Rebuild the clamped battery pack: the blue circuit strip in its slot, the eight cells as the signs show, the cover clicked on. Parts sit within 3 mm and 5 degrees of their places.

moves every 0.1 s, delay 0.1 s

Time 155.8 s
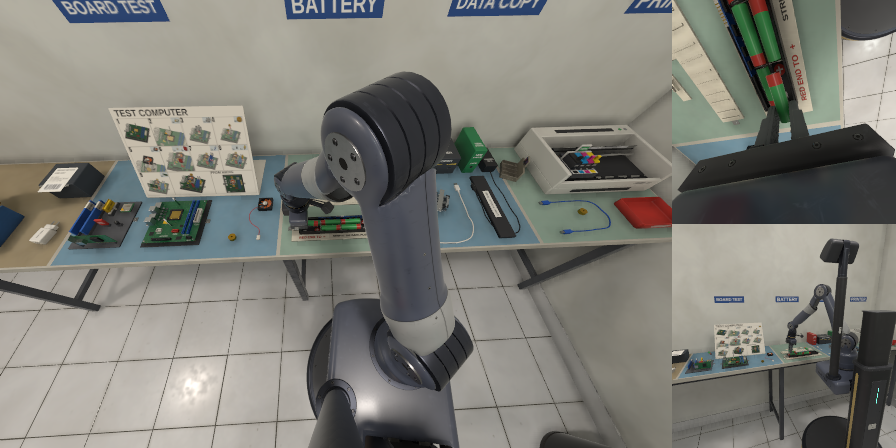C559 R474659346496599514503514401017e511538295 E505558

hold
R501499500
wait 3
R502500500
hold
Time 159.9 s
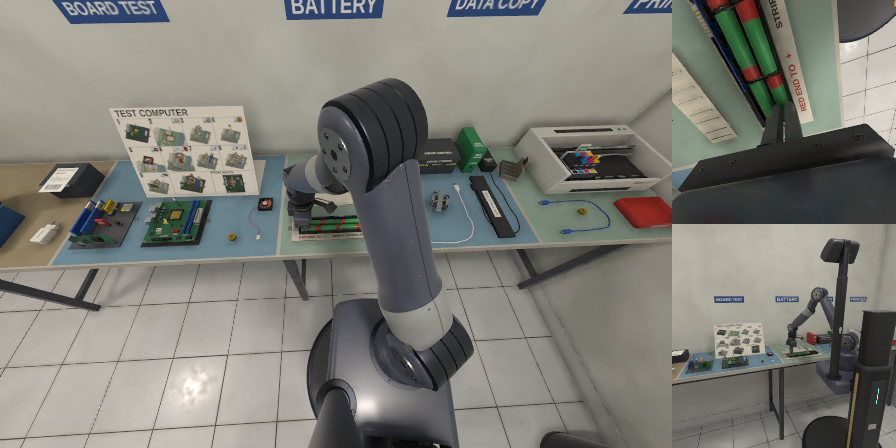C558 R475664347495600500501500400006e509543303 E505558

R502495499500499500522
R506487502501496500500
R510481505502492500500
R516485509504487500500
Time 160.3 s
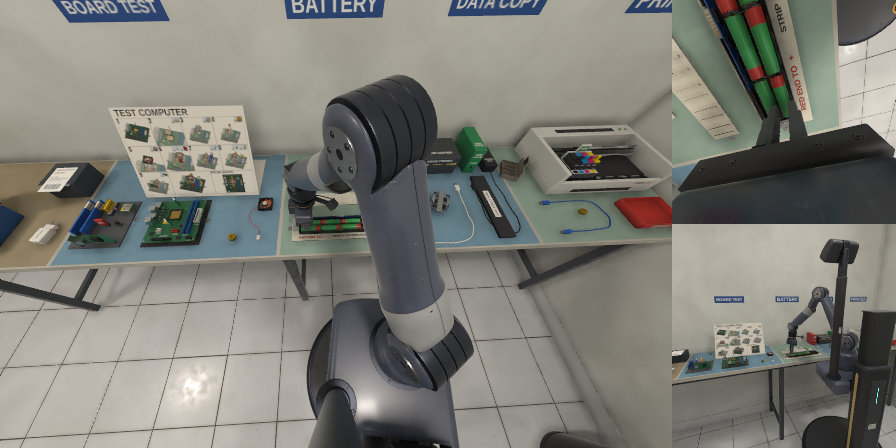C559 R478660347495600501507501400023e512540300 E505558

R520491511505484500500
R521493512505483500500
R522493512506482499500
R522494512506482498500
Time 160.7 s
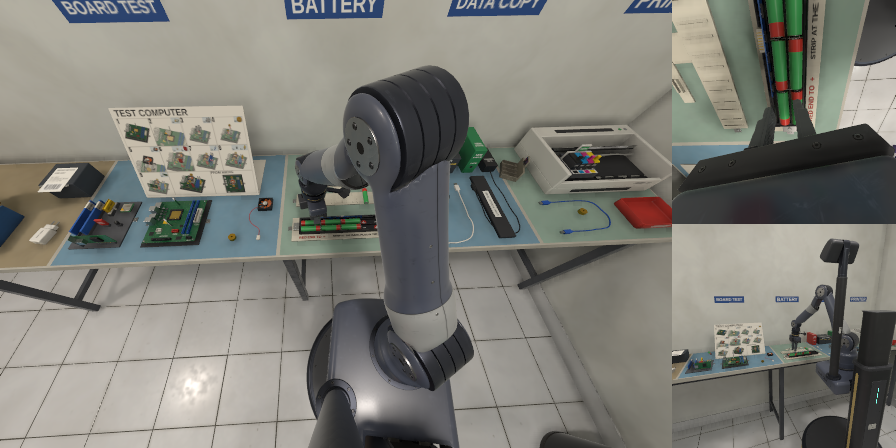C559 R486657353495600507532509406028e518537298 E505558

R522494512505482498500
R522495513505482498500
R521496513506483498500
R521497512506483497500
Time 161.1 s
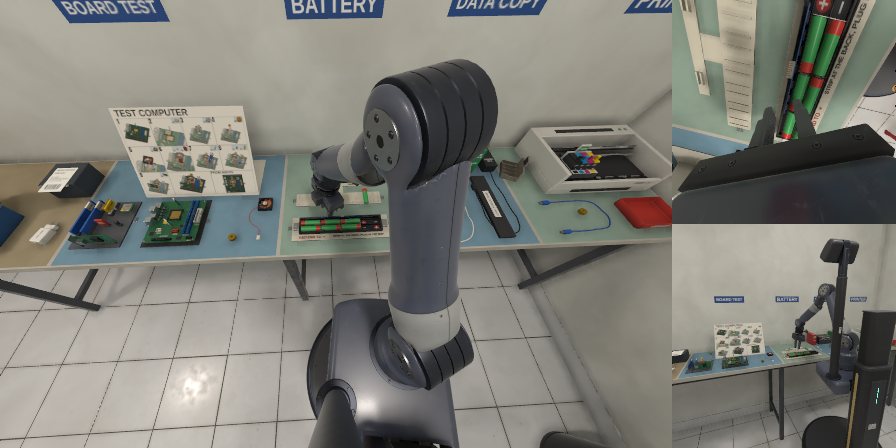C559 R495655358495599514556515419028e522536298 E505558

R522498512505482497500
R522500512505482496500
R521501512506483496500
R521501512506483496500
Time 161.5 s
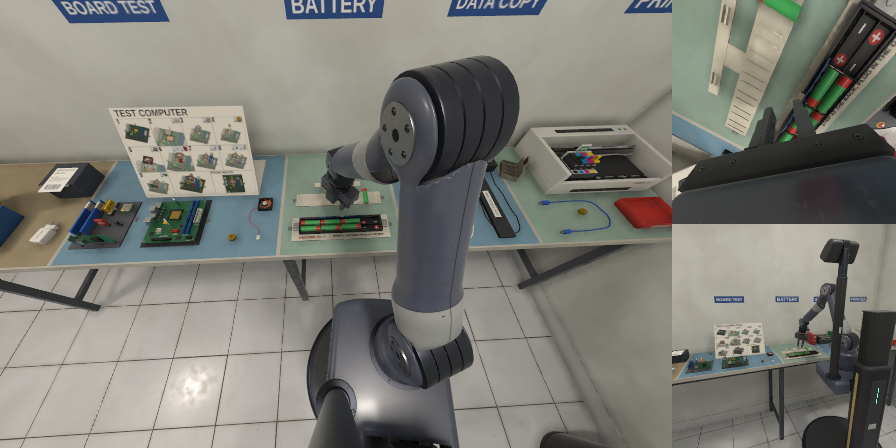C559 R504655364495598521576517438028e526535298 E505558

R522502512505483496500
R521503511505483495500
R521504511505483495500
R521505512505483495500
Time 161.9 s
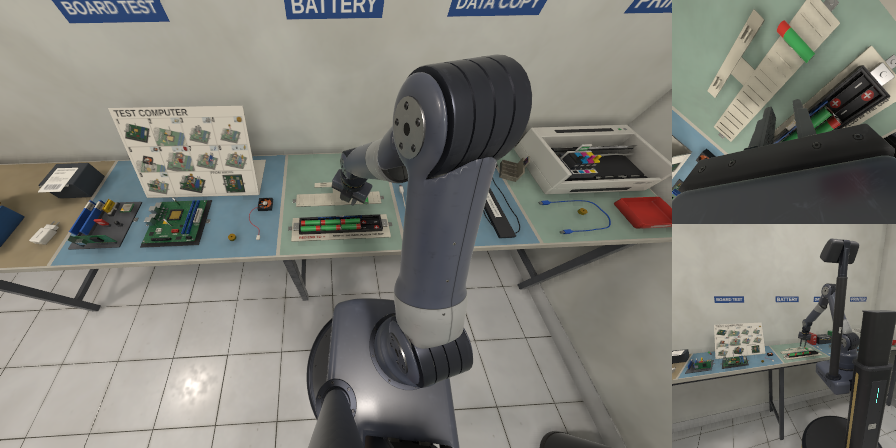C559 R513656369496596527591515461028e530536301 E505558

R521506512506483495500
R521506512506483494500
R522506512505483494500
R521506511505484494500
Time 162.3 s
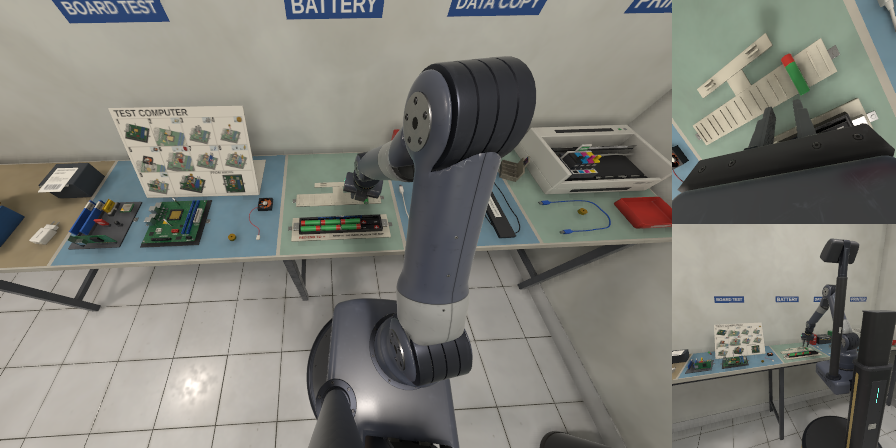C559 R522659374496594534599510486028e533538304 E505558

R519505510505486494500
R513504507504490495500
R509502504502493497500
R504501501
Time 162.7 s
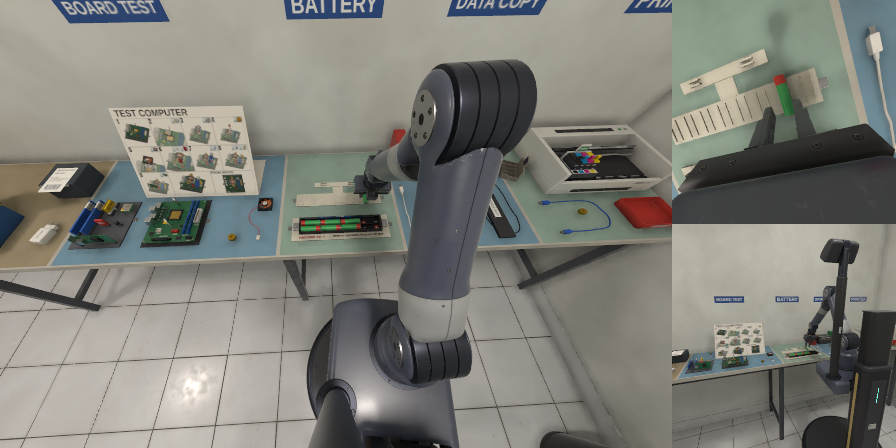C559 R528661378496592538600503503028e536539307 E505558

R502500500501499500500
hold
hold
R500499500
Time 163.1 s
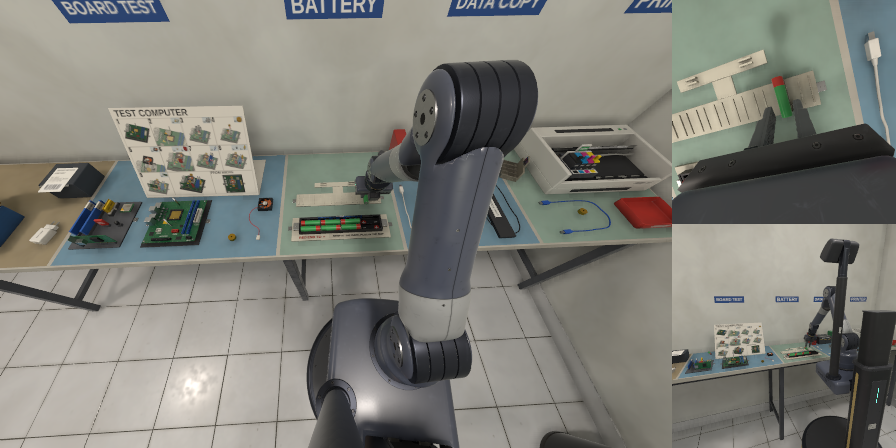C559 R528661378496592539600503504028e536539307 E505558

hold
R500502500
R500507500
R500512500
R500514499
R500512499
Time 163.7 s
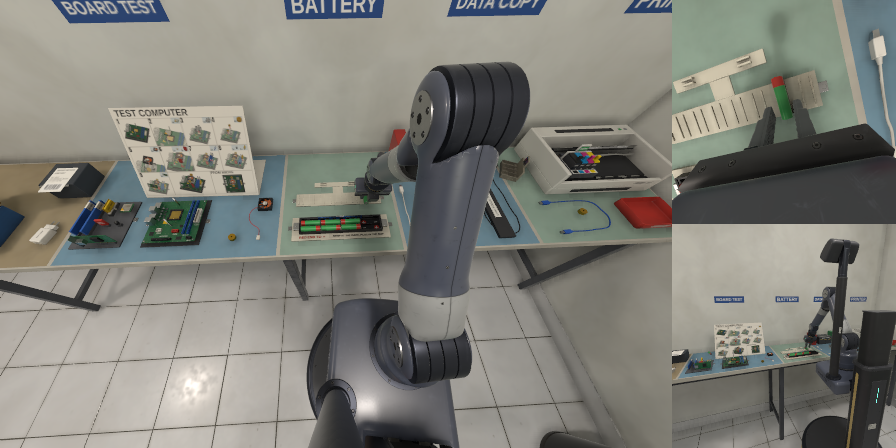C559 R528665378496592539600503504028e535541310 E505558

R501508498
R501504499501500500484
hold
R500499500
